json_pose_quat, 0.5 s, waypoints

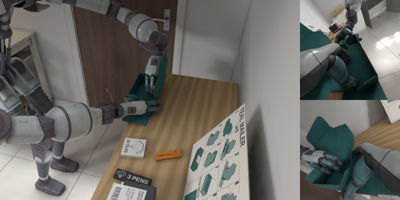R 660 41 833, 0 94 -35, 100 0 -1, 119, tips 22 -26 145, 31 141 147, 6 142 147. L 668 172 834, 0 0 -100, -10 99 0, 73, tips 21 -11 153, 30 -105 154, 6 -105 154. Base. Camera 938 -922 1593, -19 77 -60, 97 25 2
{"right": {"position": [0.660, 0.041, 0.833], "rotation": [0.406, -0.582, -0.577, -0.403], "gripper": 0.119, "thumb": [0.022, -0.026, 0.145], "index": [0.031, 0.141, 0.147], "middle": [0.006, 0.142, 0.147]}, "left": {"position": [0.668, 0.172, 0.834], "rotation": [0.002, 0.052, -0.999, 0.000], "gripper": 0.073, "thumb": [0.021, -0.011, 0.153], "index": [0.030, -0.105, 0.154], "middle": [0.006, -0.105, 0.154]}, "base": [0.000, 0.000, 0.000]}

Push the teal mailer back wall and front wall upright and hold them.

{"right": {"rotation": [0.408, -0.583, -0.579, -0.398], "thumb": [0.021, -0.020, 0.146], "index": [0.030, 0.139, 0.148], "middle": [0.006, 0.141, 0.148]}, "left": {"position": [0.662, 0.232, 0.924], "rotation": [0.001, 0.051, -0.999, -0.001], "gripper": 0.063, "thumb": [0.021, -0.017, 0.153], "index": [0.030, -0.099, 0.154], "middle": [0.006, -0.098, 0.154]}}
